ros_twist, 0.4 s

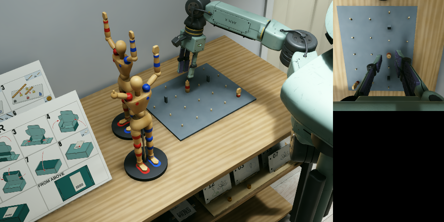R 835 -63 109, -1 21 -98, 100 1 -1, 33. Base. Camera -206 700 1058, 63 -40 -66, -57 -82 -5

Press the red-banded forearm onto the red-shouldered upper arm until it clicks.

twist: {linear: {x: 0.004, y: -0.006, z: -0.032}, angular: {x: -0.01, y: 0.00, z: 0.00}}
gripper: {position: 0.033}
cmd_vel: {linear: {x: 0.000, y: 0.000}, angular: {z: 0.000}}
